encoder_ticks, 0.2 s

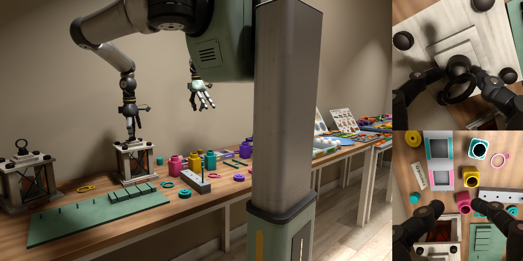R joints 113 40 -119 115 -70 10 -13, 478 -203 330, -1 0 -100, -100 7 1, 29, tips 0 -24 145, 23 102 129, 0 23 146, -23 101 131. L joints 88 21 -106 78 -72 1 112, 594 120 224, 2 -2 -100, -82 58 -3, 34, tips 0 27 145, 23 -102 129, 0 -25 147, -23 -101 130. Torso joints 938. Base. Camera -397 569 426, 74 -64 -18, -66 -75 -2
3337,2499,690,3361,1253,2165,1898,29,0,-24,145,23,102,129,0,23,146,-23,101,131,3055,2287,844,2930,1230,2063,3320,34,0,27,145,23,-102,129,0,-25,147,-23,-101,130,938,0,0,2048

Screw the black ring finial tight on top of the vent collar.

3337,2499,690,3361,1253,2165,1898,30,0,-25,145,23,102,130,0,22,146,-23,104,128,3055,2287,844,2930,1230,2063,3320,30,0,23,145,23,-102,130,0,-21,147,-23,-102,130,938,0,0,2048
